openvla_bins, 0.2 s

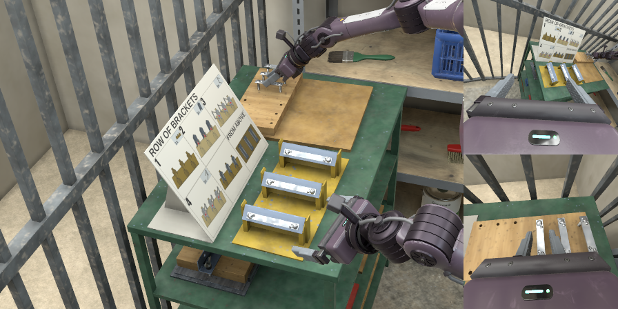R 120 -240 2142, -61 43 66, 35 -61 71, 34. L 159 135 1252, -49 1 87, 59 -73 34, 110. Base. Camera 1238, -9 -78 -62

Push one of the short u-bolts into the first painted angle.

128 128 128 128 128 128 0 128 128 128 128 128 128 255 128 128 128
